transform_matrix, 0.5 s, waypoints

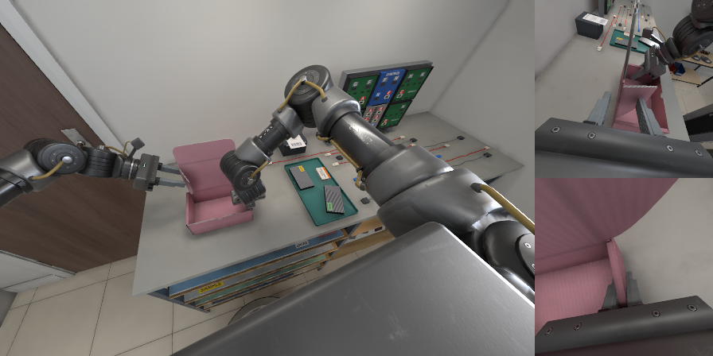R 514 -113 27, 46 -6 -89, -13 -99 0, 10. L 586 81 159, -12 -83 -55, -99 13 2, 44. Base. Camera 119 -30 605, 60 -26 -76, -39 -92 0
right matrix: 0.878 -0.134 0.460 0.514 -0.120 -0.991 -0.059 -0.113 0.464 -0.004 -0.886 0.027; gripper: 0.010
left matrix: -0.053 -0.992 -0.118 0.586 -0.544 0.128 -0.829 0.081 0.837 0.020 -0.547 0.159; gripper: 0.044
base: 0.000 0.000 0.000

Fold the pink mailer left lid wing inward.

right matrix: 0.860 -0.139 0.492 0.517 -0.122 -0.990 -0.068 -0.113 0.496 -0.002 -0.868 0.018; gripper: 0.009
left matrix: -0.062 -0.992 -0.113 0.590 -0.469 0.129 -0.874 0.063 0.881 -0.001 -0.473 0.159; gripper: 0.000
